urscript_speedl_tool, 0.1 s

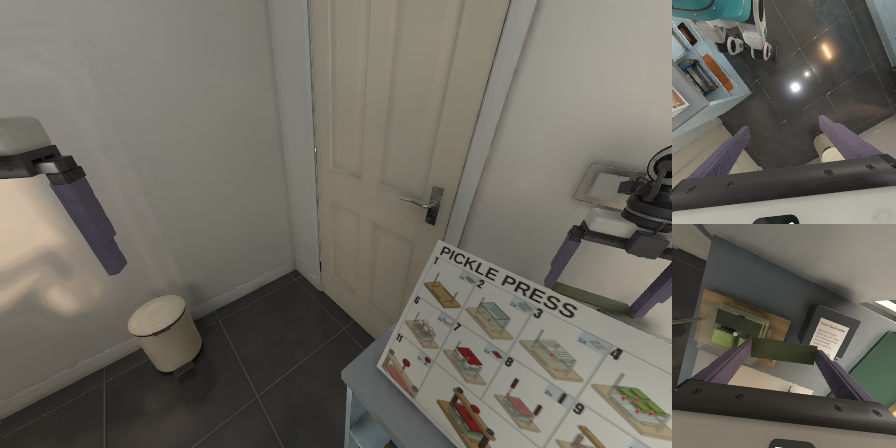R 506 354 330, 0 100 1, 83 0 -56, 118. L -345 189 211, 0 100 0, -97 0 -26, 128. Base. Camera 522, 0 51 86, 100 0 0

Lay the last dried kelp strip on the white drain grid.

speedl(in_tool([-0.046, -0.150, 0.001, 0.00, 0.00, 0.18]), a=5) # right
rq_move(24) # right
speedl(in_tool([0.000, 0.000, 0.000, 0.00, 0.00, 0.00]), a=5) # left
rq_move(0) # left
set_base([0.000, 0.000, 0.00])
